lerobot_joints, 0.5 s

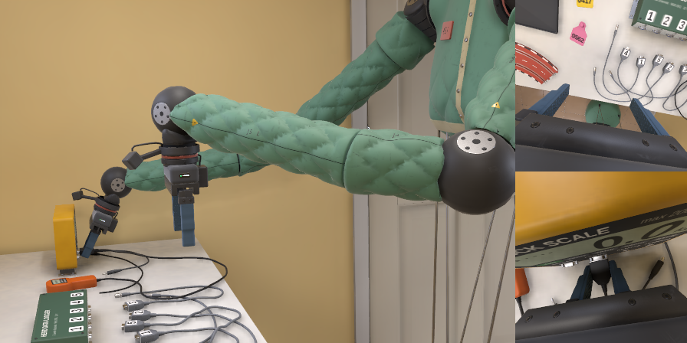R joints 39 33 -30 55 42 -56 2, 987 -531 40, 45 0 -89, 0 -100 0, 30. L joints 49 37 -53 97 59 -102 46, 804 214 250, 0 0 -100, 0 -100 0, 110. Torso joints 886. Base. Camera 946 1406 533, -22 -96 -15, -97 23 -3
{"right_j1.pos": 39.0, "right_j2.pos": 32.9, "right_j3.pos": -30.2, "right_j4.pos": 54.8, "right_j5.pos": 42.3, "right_j6.pos": -56.3, "right_j7.pos": 1.9, "right_grip.pos": 27, "left_j1.pos": 49.4, "left_j2.pos": 37.1, "left_j3.pos": -52.6, "left_j4.pos": 96.9, "left_j5.pos": 58.9, "left_j6.pos": -101.8, "left_j7.pos": 45.7, "left_grip.pos": 100, "t1.pos": 885.9, "forward.pos": 0.0, "left.pos": 0.0, "turn_left.pos": 0.0}

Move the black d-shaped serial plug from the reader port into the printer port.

{"right_j1.pos": 39.3, "right_j2.pos": 32.7, "right_j3.pos": -30.2, "right_j4.pos": 54.3, "right_j5.pos": 42.4, "right_j6.pos": -56.3, "right_j7.pos": 1.6, "right_grip.pos": 48, "left_j1.pos": 49.4, "left_j2.pos": 37.1, "left_j3.pos": -52.6, "left_j4.pos": 96.8, "left_j5.pos": 58.9, "left_j6.pos": -101.8, "left_j7.pos": 45.7, "left_grip.pos": 100, "t1.pos": 886.0, "forward.pos": -0.2, "left.pos": 0.0, "turn_left.pos": 0.0}
